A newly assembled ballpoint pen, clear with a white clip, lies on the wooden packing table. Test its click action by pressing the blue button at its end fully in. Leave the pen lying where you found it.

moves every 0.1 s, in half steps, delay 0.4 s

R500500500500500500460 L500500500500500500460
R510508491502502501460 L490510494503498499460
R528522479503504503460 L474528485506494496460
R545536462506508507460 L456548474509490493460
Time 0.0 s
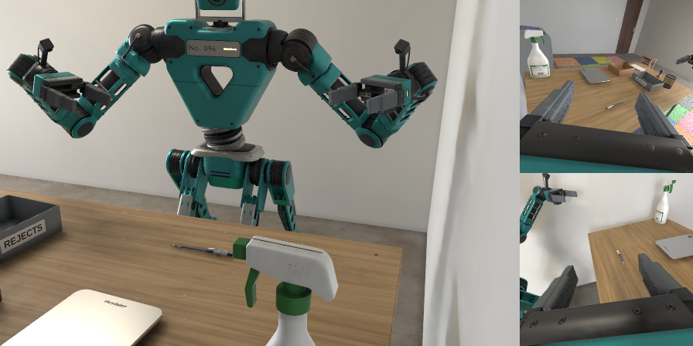C519 R410556530584527453453496412094e369586614 L546549502420513442441500581094e582586593

R558546450508512507460 L442562467513486490460
R567554444510514508460 L435570462515484489460
R572558442511514511460 L432574460516482487460
R570560441511516511460e541514460 L432578460518480488460
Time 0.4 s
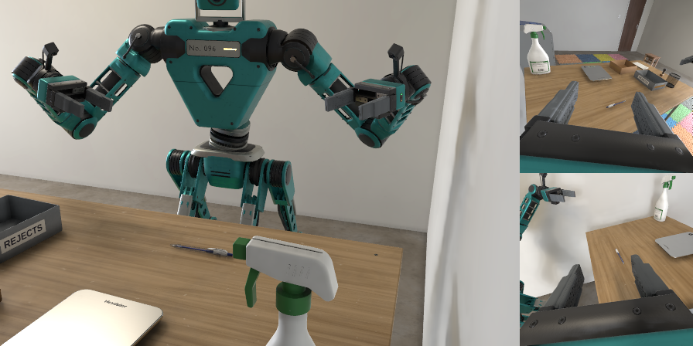C519 R414560526583529452451497413069e370586613 L542554500422516440439499579078e582586594

R568560441511516511462e546514458 L433578463518480488460e491504462
R568562443513518511500e546510458 L435578464518478486462e451542451
R565560444513518511500e549508457 L439576463519478484500e391582449
R564562446513518511500 L439576463521476485500e346596455
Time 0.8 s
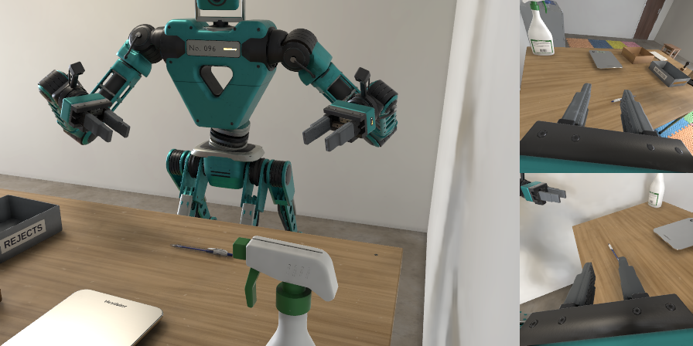C519 R429572514576538447443499418033e375589607 L527569491432530433429496571042e583585593

R565566444514520514500 L438576465523476485500e331578460
R562566445516522515500 L442574467524476483500e341550468
R561566449518522515500 L449568471524476483500e358526474
R552562454516522515500 L459558478521478485500e382510482
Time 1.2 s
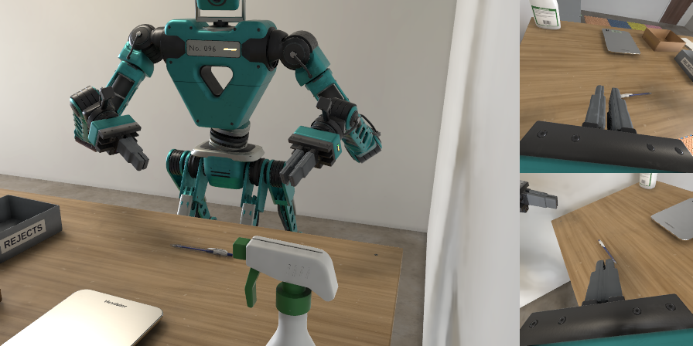C519 R443585502565549442433501426000e386591597 L514586483447546429419495558006e572593583

R542554463514520514500 L470546484517480485500e408502488
R530542473511516511500 L478534489513486490500e432498493
R519528484508512507500 L488522493509490493500e453496494
R510516491504506506500 L493514495506494496500e471498497
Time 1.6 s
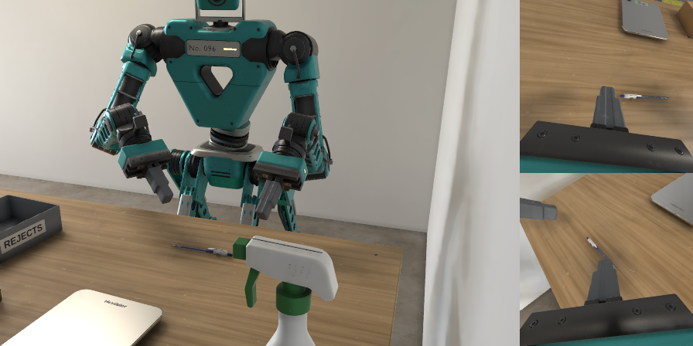C519 R457599490550563440422502437000e400591587 L501602476466564431409496542000e538605576

R503508497501502503500
hold
R500500500
hold
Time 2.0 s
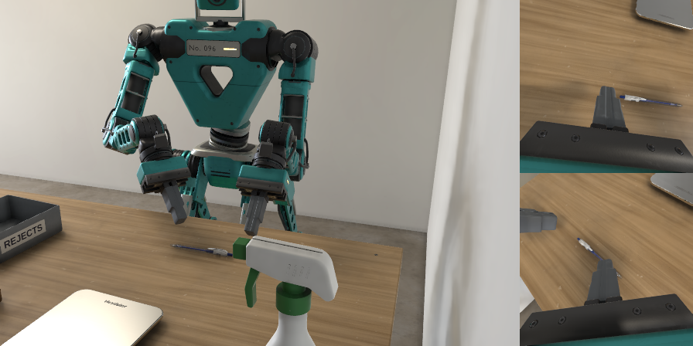C519 R463607485539570440416500446000e410589582 L497609474477572434405499533000e522605574

R505506493 L498508495
R511516478 L492520488e473498502
R515526474 L487528484e455496506
R510532480 L484530485e457494507
R506534491 L487528489498498499500e469494507
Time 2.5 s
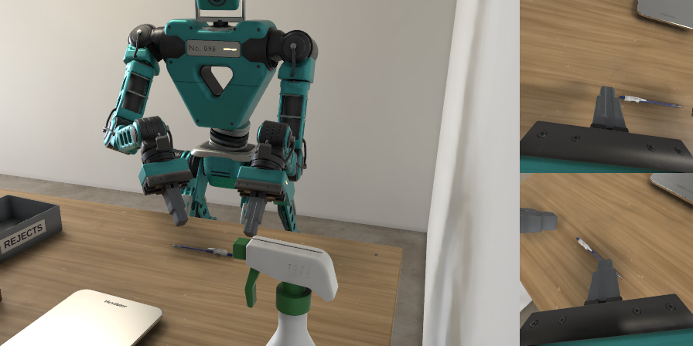C519 R463608485538571440416500446000e410589581 L497609474477572435405499532000e520605573

R503530497 L489524496
R501524498 L489516500
R500518500 L491508501e506502500
R499520502 L490506503e509502499
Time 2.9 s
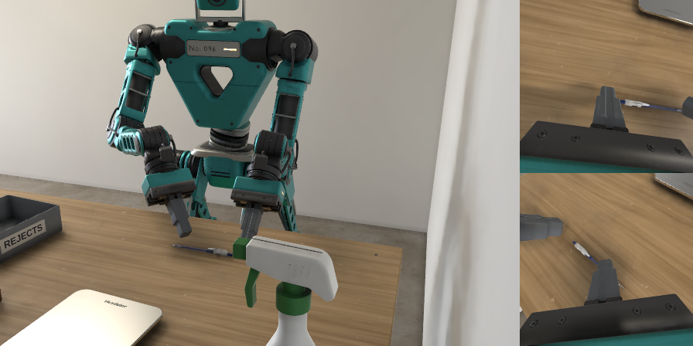C519 R466613480538571440416500446000e414587579 L495614471477572435405499532000e513604574

R497520503504502501500 L488504504e500502500
L483500504e497500501
L486500503e503500499
L488500504e505502498
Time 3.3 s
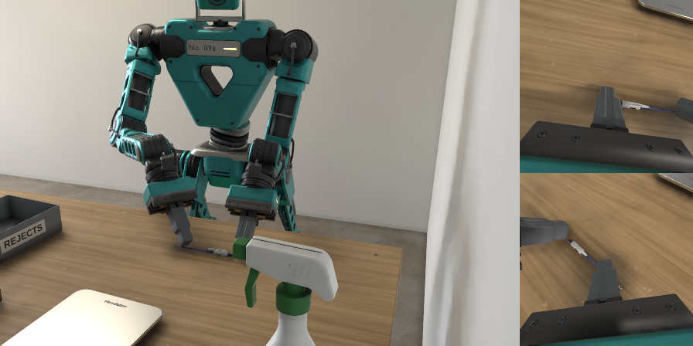C519 R466616479539569439416500446000e415587579 L492618470478572434405500532000e512604575

L488500504
L491500501
hold
hold
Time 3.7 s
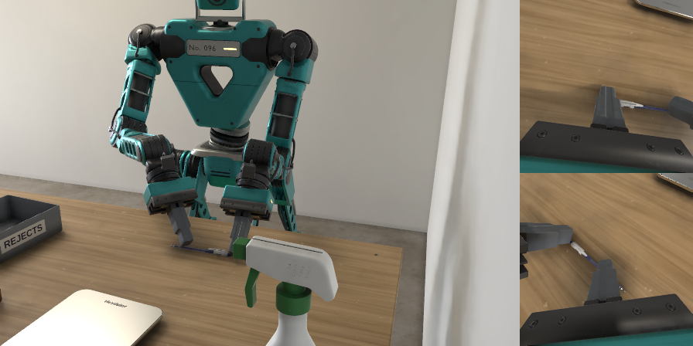C519 R467616479538569439416500446000e415587579 L490618471478572434405500531000e512604576

L496500500
hold
L503500499
R497518503 L516500493
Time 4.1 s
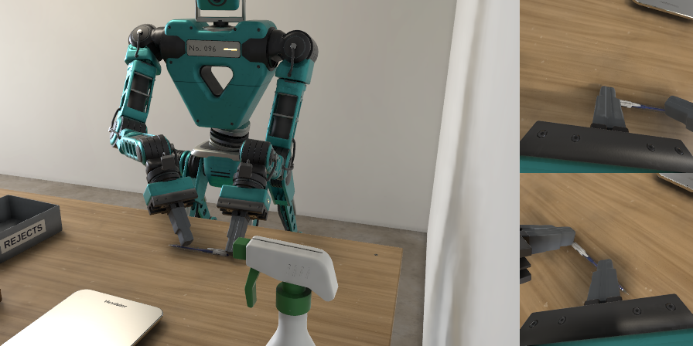C519 R467616479538569439416500446000e415588579 L488618472479572434405500531000e512605576

R497508503 L524492494e498496493
R496492505 L522480498e489494496
R493476508 L517470507e486496497
R491462512 L515462512
R493468512 L512468513
hold
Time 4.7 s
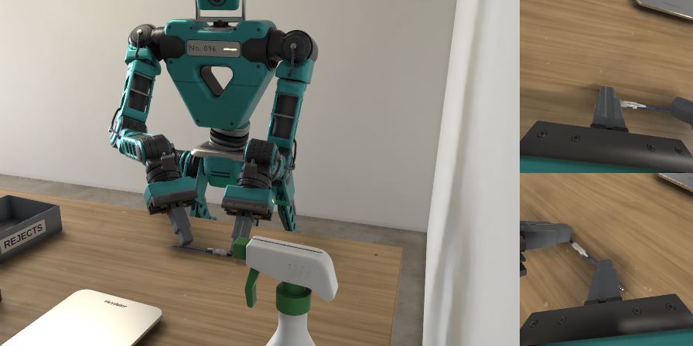C519 R467616480538570439416500446000e415587579 L491617471478572434405500531000e512604575

L502498501
hold
R500498500
R493490506500500500540 L505490504501500498540
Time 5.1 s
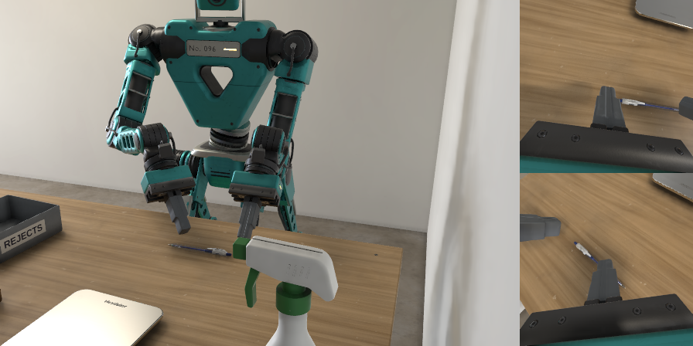C519 R465610482538571440415500447000e413587579 L494610473478572434405500532000e511604575

R483474515500500500540 L513474511500500500540
R473456524500500500540 L521454519500500500540
R466442532500500500540 L527442524502500501540
R465440534500500500540 L528440522500500500540e494492483
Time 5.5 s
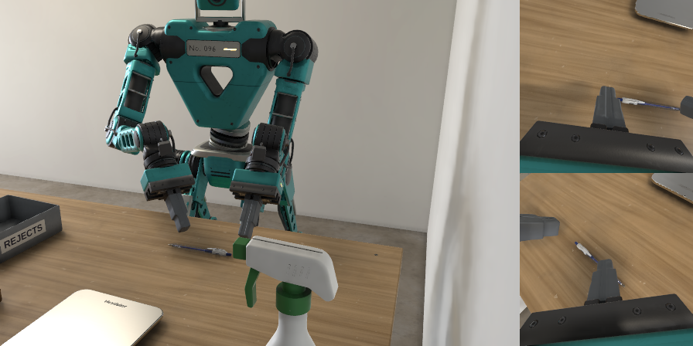C519 R465610482538571440415500447000e412587579 L495610473478572434405500532000e511604575

R469448531500500500540 L524448520500500500540e487490484
R475458525500498500539 L519458516500500500540e484490485
R483470517 L515470512500500500534
R490482509 L508484507
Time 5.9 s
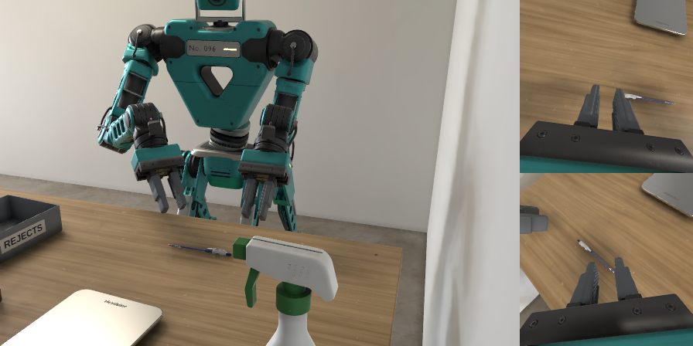C519 R458599488538570440415500447032e407588581 L500599478478572434405500532027e511604573

L504494501
hold
hold
hold
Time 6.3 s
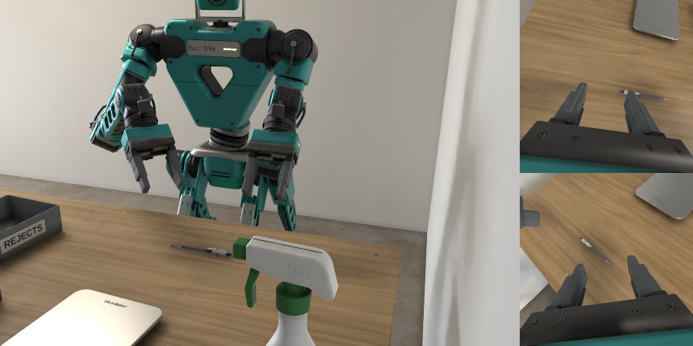C519 R454591493538570440416499446068e401587582 L503591481478572434405500532063e508602571

hold
hold
hold
hold
